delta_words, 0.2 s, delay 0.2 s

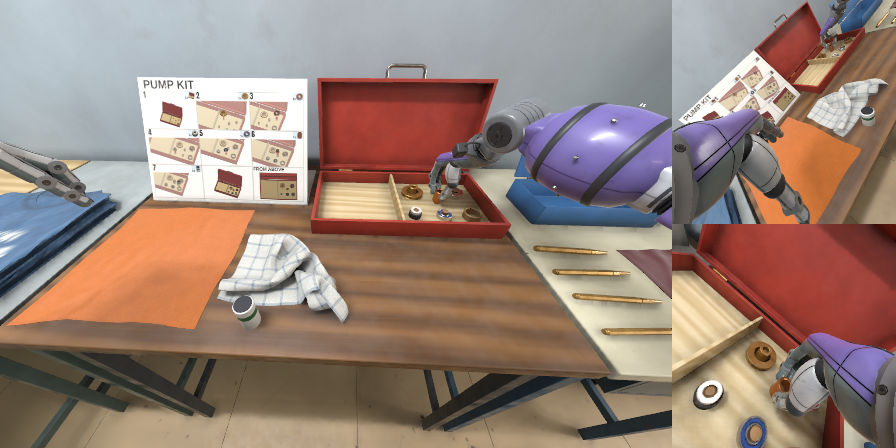R 265 318 482, 0 100 0, -13 0 99, 17, tips 15 32 123, 23 63 124, 6 66 125, -10 43 55. L -356 163 186, 0 100 0, -47 0 -89, 96, tips 15 12 123, 21 -106 124, 4 -106 125, -13 -107 122. Base. Head 3 41. Camera 1158, 0 66 75, 100 0 0

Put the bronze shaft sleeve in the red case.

R down 8 away 1 tipaway 0 close 15t502525490i498489496m500485493r500500500 L right 0
